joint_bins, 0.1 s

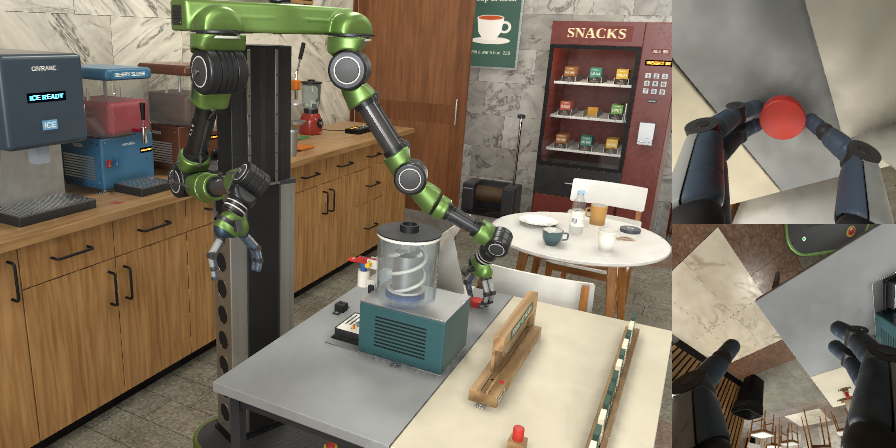R joints -3 -36 143 -41 -98 -91, 269 -283 1031, 18 0 -98, 3 100 1, 100, tips 0 -59 145, 12 58 147, -12 58 146. L joints 42 27 36 -29 -91 -42, 378 558 784, 0 0 -100, -99 13 0, 44, tips 0 31 145, 12 -30 147, -12 -30 146. Torso joints 773. Base. Camera 1639 -1032 1623, -75 59 -29, 61 79 3

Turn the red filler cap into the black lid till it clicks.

128 128 128 128 128 128 202 128 128 128 128 128 128 128 128 128 128 128 128 128 128 128 52 128 119 123 128 135 125 128 135 125 128 128 128 128
